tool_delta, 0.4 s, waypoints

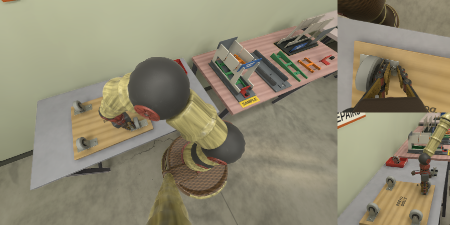R -260 750 242, 6 100 4, -80 8 -59, 21. Camera 799, 0 91 43, 100 0 0

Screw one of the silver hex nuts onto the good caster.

R500500500500500500479
